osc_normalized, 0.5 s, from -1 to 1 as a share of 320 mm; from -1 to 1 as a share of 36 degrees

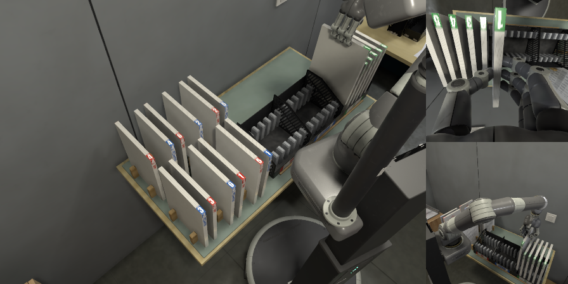R 518 -299 405, -2 8 -100, -30 95 8, 10, tips 0 -17 175, 30 16 177, 0 16 178, -30 17 177. Base. Camera -269 612 1261, 53 -23 -82, -42 -91 -2

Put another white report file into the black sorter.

[-0.006, 0.015, -0.147, -0.023, -0.013, -0.009, 1.00, 0.000, 0.000, 0.000, 0.000, 0.000, 0.000, 0.000, 0.000, 0.000, 0.000, 0.000, 0.000, 0.000, 0.000, 0.000]
